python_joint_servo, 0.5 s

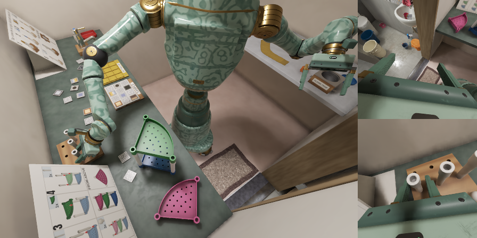R joints 75 43 -105 66 49 -74 -50, 606 -489 60, 46 -63 -63, -81 -59 0, 40. L joints -31 49 74 143 -130 104 -47, 307 442 339, 74 -8 -67, -36 -89 -29, 110. Torso joints 404. Base. Camera 803 -25 754, -56 -6 -83, -15 99 3
right.servo_j([1.300, 0.755, -1.833, 1.145, 0.863, -1.284, -0.864])
right.gripper.move(0.040)
left.servo_j([-0.541, 0.849, 1.293, 2.504, -2.267, 1.821, -0.824])
left.gripper.move(0.110)
torso.move(0.404)
base.move(0.000, 0.000, 0.000)

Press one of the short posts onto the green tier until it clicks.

right.servo_j([1.284, 0.729, -1.836, 1.075, 0.843, -1.234, -0.885])
left.servo_j([-0.541, 0.849, 1.293, 2.503, -2.267, 1.820, -0.824])
